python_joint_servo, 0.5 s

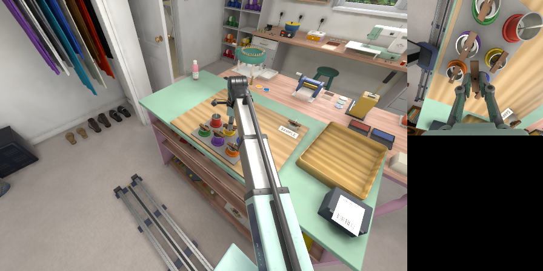R joints -47 102 143 143 0 -102 107, 544 535 154, 0 0 -100, 87 50 0, 18. Torso joints 690. Base. Camera 13 224 724, 49 47 -74, 69 -73 0
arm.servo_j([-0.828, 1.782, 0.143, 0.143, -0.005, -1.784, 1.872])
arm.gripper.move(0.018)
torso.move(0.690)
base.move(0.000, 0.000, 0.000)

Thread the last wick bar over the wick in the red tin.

arm.servo_j([-0.880, 1.764, 0.206, 0.206, -0.006, -1.764, 2.345])
arm.gripper.move(0.010)
